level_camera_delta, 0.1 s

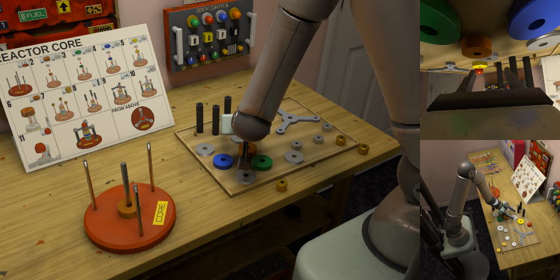R 83 566 861, -2 57 82, -100 0 -2, 66. Base. Camera 1479, 1 58 82, 100 -1 0

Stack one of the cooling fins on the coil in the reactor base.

R500504500 B500500500
